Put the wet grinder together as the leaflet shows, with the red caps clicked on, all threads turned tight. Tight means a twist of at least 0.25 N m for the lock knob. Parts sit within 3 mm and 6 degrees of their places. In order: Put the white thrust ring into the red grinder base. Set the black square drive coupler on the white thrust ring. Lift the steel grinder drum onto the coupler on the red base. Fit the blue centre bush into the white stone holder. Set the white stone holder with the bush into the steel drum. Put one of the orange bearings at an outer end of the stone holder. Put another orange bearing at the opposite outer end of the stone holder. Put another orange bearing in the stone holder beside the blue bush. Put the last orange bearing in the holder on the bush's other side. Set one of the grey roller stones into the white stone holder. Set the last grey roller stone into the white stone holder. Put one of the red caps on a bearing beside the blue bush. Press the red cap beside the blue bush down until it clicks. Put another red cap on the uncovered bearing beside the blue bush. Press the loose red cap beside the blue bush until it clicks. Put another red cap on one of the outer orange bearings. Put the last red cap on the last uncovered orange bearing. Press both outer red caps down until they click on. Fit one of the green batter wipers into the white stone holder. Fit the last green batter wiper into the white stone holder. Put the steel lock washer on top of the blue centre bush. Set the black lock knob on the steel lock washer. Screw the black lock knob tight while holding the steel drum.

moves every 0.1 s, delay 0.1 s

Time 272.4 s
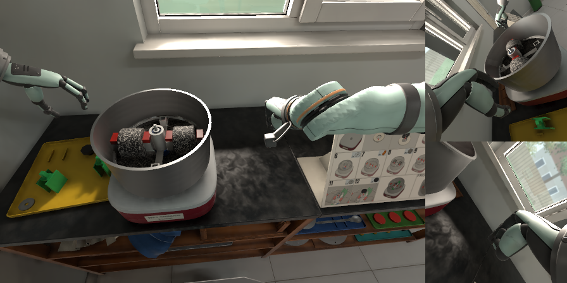C549 R542586337511596524475479595000t518536568i515537603m505536563e615534284 L418571332503600506410506456046t513489605i518431605m503431605e374536252

R536515501 L491536502498514502500t500496500i500503500
R524509501 L492551501498511502500t500502500i500501500
R511504500 L492559501498511502500
L492562502499511502500e508528516
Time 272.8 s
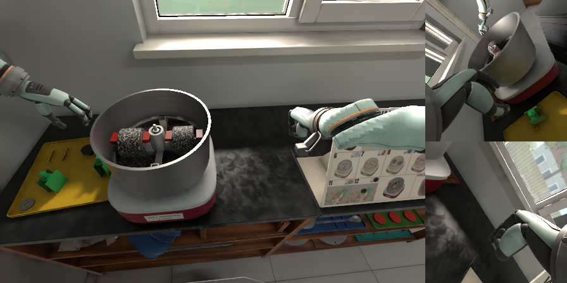C549 R558593338511596524475479595000t518536568i515537603m505536563e623536272 L413587334502600502402502479041t513487604i518433605m503433605e376544259

L494561501499508502500
L497557500500506502500
L499544499
R501498499 L500529499
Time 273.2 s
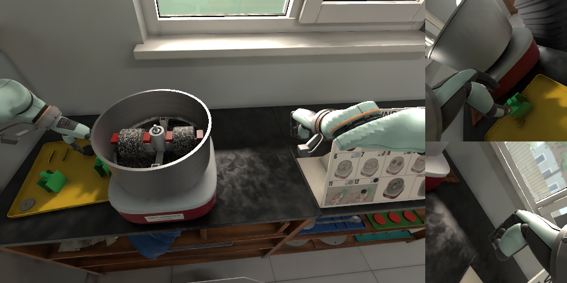C549 R559594338511596524475479595000t518536568i515537603m505536563e624537271 L411614334500600500400500492043t513489604i518433605m503433605e380557265

L500514498
L500503499500500500500
hold
hold
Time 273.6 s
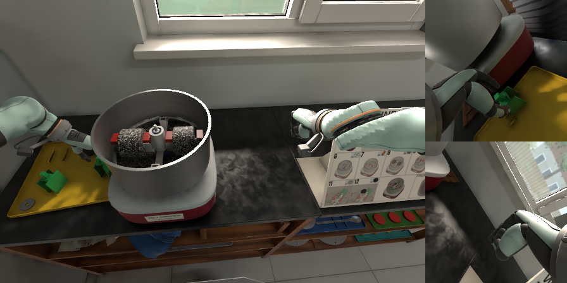C549 R559594338511596524476479595000t518536568i515537603m505536563e624536271 L410623335500600500400500493043t513489604i518433605m503433605e381562265

hold
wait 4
R499498499
hold
hold
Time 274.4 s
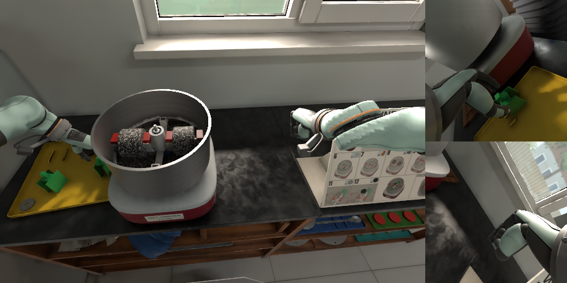C549 R558594338511596524476479595000t518536568i515537603m505536563e624537272 L410623335500600500400500493043t513489604i518433605m503433605e381562266

R500499499 L500498498
hold
L500499499
L500503500
L501507500
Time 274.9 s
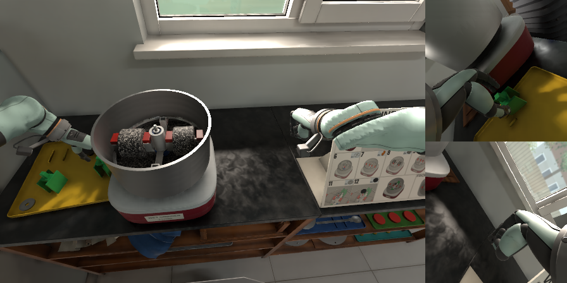C549 R558594338511596524476479595000t518536568i515537603m505536563e624537272 L410623335500600500400500493043t513489604i518433605m503433605e381562265

L501509500
L501509499
L501505499
L500501499
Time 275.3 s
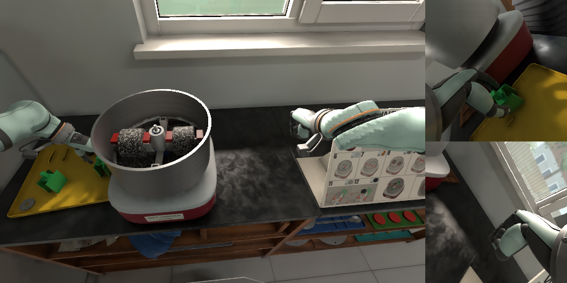C549 R558594338511596524475479595000t518536568i515537603m505536563e624537272 L410627335500600500400500493043t513489604i518433605m503433605e382565266

hold
hold
L500499499t500497500i500503500m500503500
L500500499t500492500i500508500m500508500
L500500499t500494500i500506500m500506500
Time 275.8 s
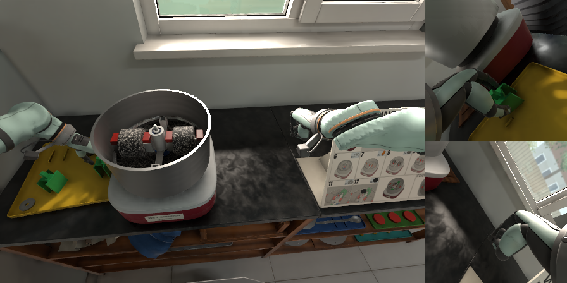C549 R558594338511596524476479595000t518536568i515537603m505536563e624537272 L410628335500600500400500493042t513489604i518434605m503433605e382565266

Lt500495500m500501500
Lt499500500i500502500m500501500
L501497499t500497500i500505500m500505500
L501485499t500496500m500505500
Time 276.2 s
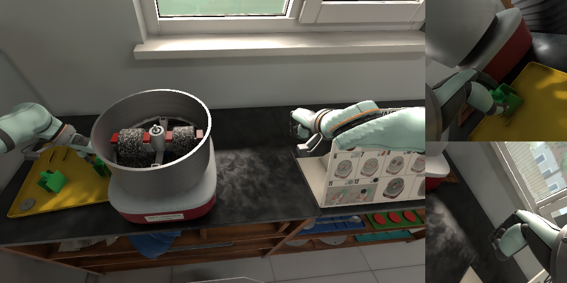C549 R558594338511596524476479595000t518536568i515537603m505536563e624537272 L410628335500600500400500493031t513483604i518439605m503438605e382565266

L500471498t500501500i500501500m500505500e496483499
L502454497t500493499i500503499m500500499e494475497
L505441497t501486497i500507498m500502499e495471497
L507436496t501481495i500510497m500503498e497471498
